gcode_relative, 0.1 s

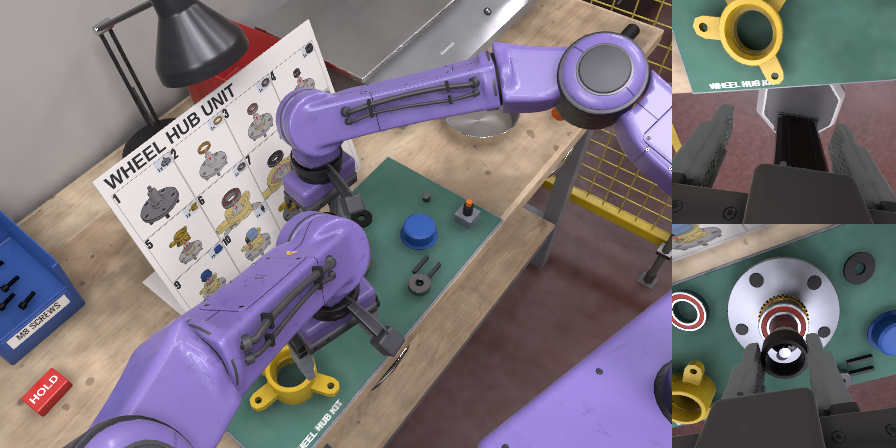R 551 44 127, 0 0 -100, 13 -99 0, 38. L 361 155 157, 0 0 -100, 0 -100 0, 84. Base. Camera 40 319 888, 52 -30 -80, -57 -82 -7

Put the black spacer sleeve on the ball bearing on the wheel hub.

T1 G91 G1 X0.0 Y0.0 Z-9.0 A0.0 B0.0 C0.0 S28.1
